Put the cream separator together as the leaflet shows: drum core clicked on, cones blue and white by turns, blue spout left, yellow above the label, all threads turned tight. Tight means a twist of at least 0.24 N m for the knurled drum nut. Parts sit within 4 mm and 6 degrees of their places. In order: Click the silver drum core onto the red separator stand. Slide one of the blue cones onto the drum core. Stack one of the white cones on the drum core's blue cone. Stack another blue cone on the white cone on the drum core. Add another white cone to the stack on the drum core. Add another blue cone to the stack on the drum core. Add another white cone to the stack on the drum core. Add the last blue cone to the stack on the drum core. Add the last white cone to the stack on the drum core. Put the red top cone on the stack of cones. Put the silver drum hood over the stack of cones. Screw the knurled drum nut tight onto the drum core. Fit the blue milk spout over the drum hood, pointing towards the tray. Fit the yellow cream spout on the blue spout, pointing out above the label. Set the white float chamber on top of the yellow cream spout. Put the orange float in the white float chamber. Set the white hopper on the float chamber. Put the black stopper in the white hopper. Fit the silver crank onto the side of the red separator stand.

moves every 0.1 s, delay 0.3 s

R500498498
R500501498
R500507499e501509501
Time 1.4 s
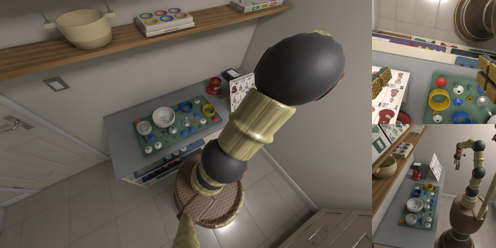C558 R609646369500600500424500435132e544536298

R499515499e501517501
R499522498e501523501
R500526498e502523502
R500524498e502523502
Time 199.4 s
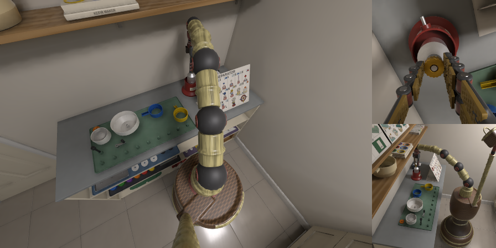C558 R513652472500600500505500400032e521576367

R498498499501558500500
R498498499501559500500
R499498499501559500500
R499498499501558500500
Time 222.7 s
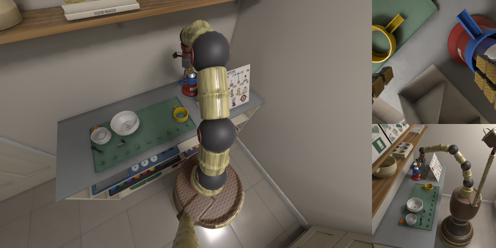C558 R504653438500600501523499597128e518552340

R488531453499503501500
R488533456
R489536458499502500500
R490539463499503500500
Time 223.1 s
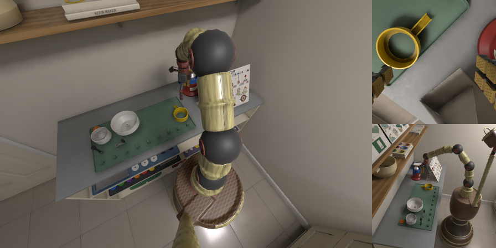C558 R498665418501600501527499596128e517546328

R492541469
R495534480500502501500
R498524490
R500511497
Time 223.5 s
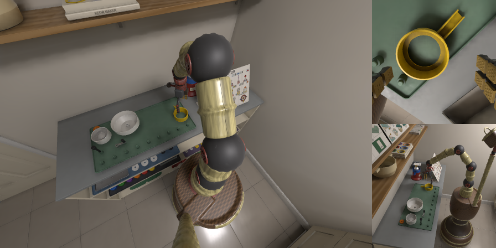C558 R493681402500600500531500595128e515546323

R500503498
hold
hold
hold
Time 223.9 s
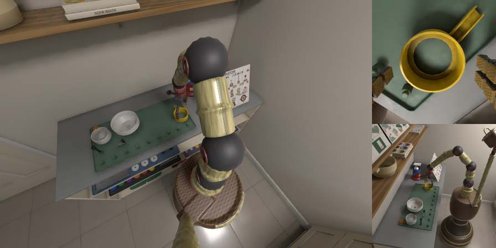C558 R492690398500600500532500595128e514549325

hold
R501498500
hold
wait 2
R499506498
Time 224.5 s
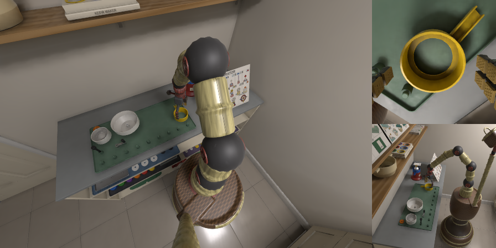C558 R492690398500600500532500595128e514549325

R498513497
R499520497
R500522499
R500519499
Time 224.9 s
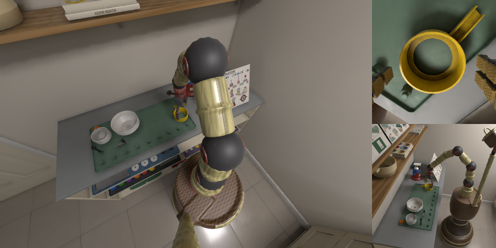C558 R492692398500600500532500595128e513549326

R500513499
hold
hold
R500498499
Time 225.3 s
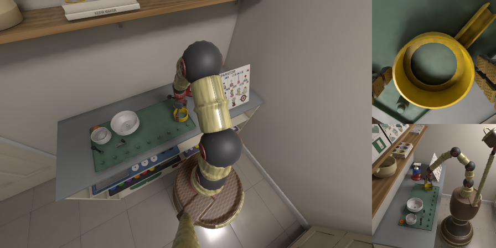C558 R492701398500600499532501595128e512553330

R500499499500500499472
R500499499
R500498499
hold
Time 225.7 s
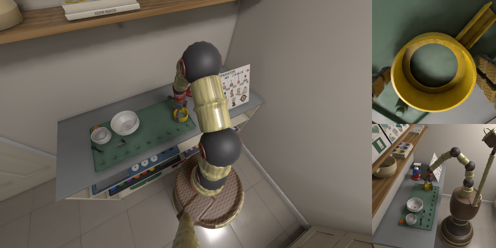C558 R492702398500600500532500595128e512554331

hold
hold
hold
hold
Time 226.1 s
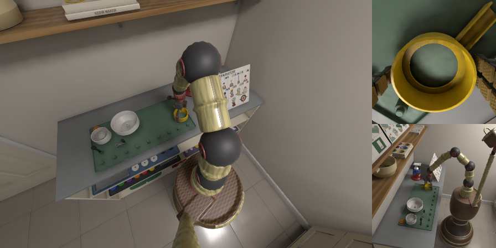C558 R492702398501600500532500595118e511554331

hold
hold
hold
hold
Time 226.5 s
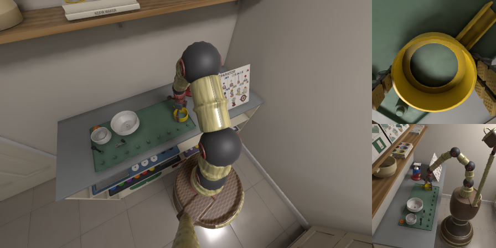C558 R492702398501600500532500595110e511554331

R500491499
R500484499
R500482500501496500500
R501486500500492500500
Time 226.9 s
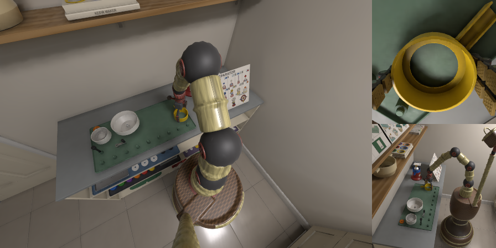C558 R492702398501600499532500595110e511554331

R502488503500487500500
R502487507500483500500
R503486509500481500500
R504484511500481500500
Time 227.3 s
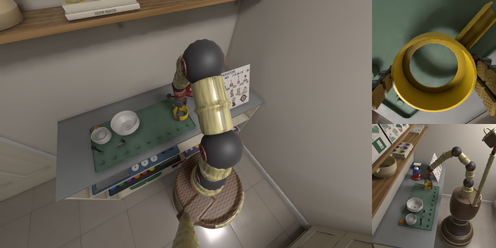C558 R492696398501600500524500597110e512551328

R504483512500481500500
R504483514500480500500
R504483515500480500500
R505482515500481500500
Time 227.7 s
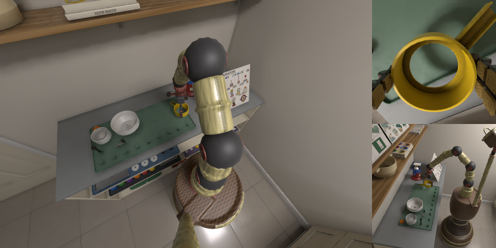C558 R493690403500600500497500600110e513550328

R505481516500481500500
R506481517500481500500
R505481518500481500500
R505482517500481500500
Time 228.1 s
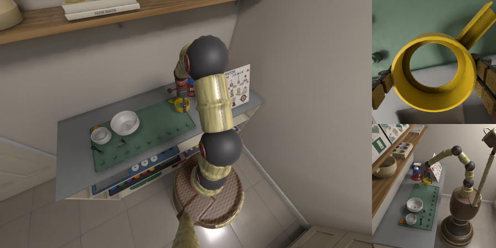C558 R495684409500600500468500595110e515550329

R505481518501481500500
R506481518501481500500
R506481518500480500500
R505481519500480500500
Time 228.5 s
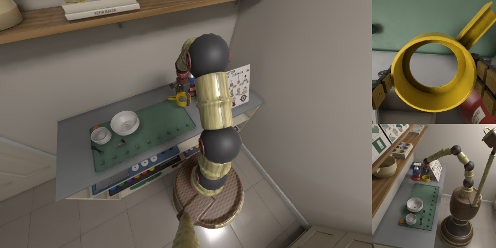C558 R497677417500600500443500582110e516550331

R505481519500481500500
R506481519500481500500
R506481519501481500500
R506482519501481500500
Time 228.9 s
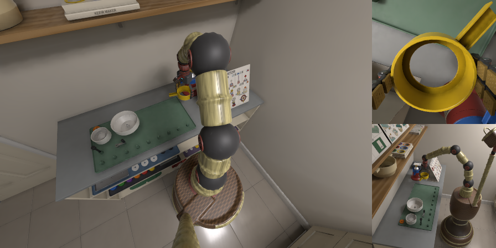C558 R500669425500600500421500562110e517550334

R505482519501481500500
R506482519500480500500
R506482519500480499500
R506483519500481499500
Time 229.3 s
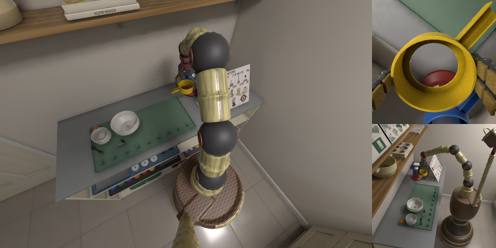C558 R502662434500600500407500537110e518552337

R505483519501481500500
R505484519501481500500
R506484519501481500500
R506485519500481500500
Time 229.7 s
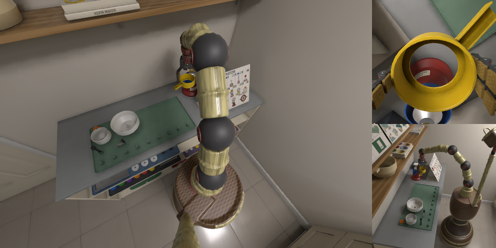C558 R505656442500600500400500509110e518554342

R506486518500481500500
R505486518500481500500
R505486517501480500500
R505487517501480500500
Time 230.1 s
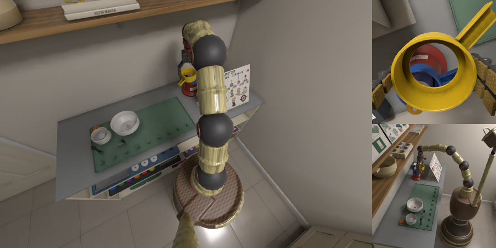C558 R507650451500600500402500481110e519557348

R505489516501481500500
R505490517500481500500
R505491516500481500500
R505492515501481500500
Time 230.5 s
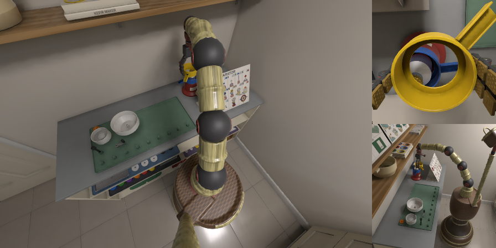C558 R509645458500600500412500453110e520561353

R505494514501481500500
R504495512501481500500
R503499511500481500500
R503501510500481500500
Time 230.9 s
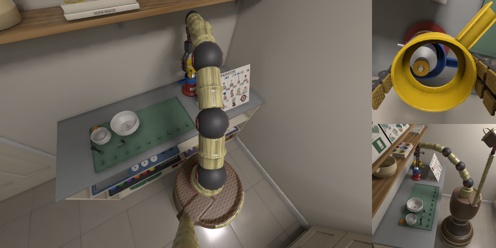C558 R512643465500600500428500430110e520567359

R503504508501481500500
R502507506501482500500
R501507502501486499500
R500506500500491499500
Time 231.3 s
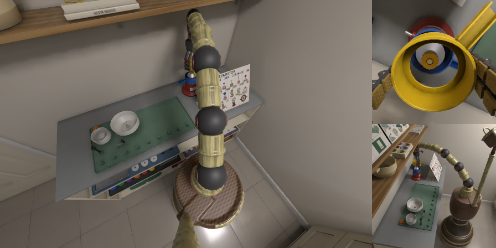C558 R513643471500600500451499413110e521573365

R500502498500496500500
hold
hold
hold
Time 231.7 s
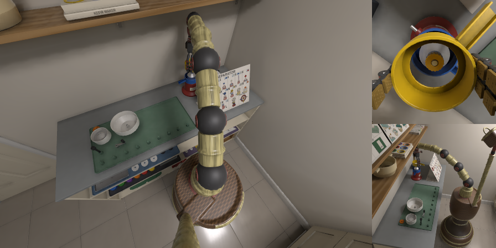C558 R514647472500600500467500406110e521576367

R500498499500499500500
hold
R500502498
R499510497
